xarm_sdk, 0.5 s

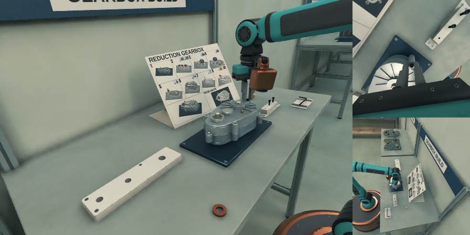R 476 -81 103, 1 0 -100, -66 -75 0, 15. Camera 181 633 382, 62 -66 -42, -75 -65 -8
arm.set_servo_cartesian([476.3, -81.0, 102.6, -179.9, -0.3, -41.3])
arm.set_gripper_position(118)

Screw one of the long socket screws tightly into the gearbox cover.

arm.set_servo_cartesian([475.9, -81.7, 102.6, -180.0, -0.3, -41.0])
arm.set_gripper_position(2)
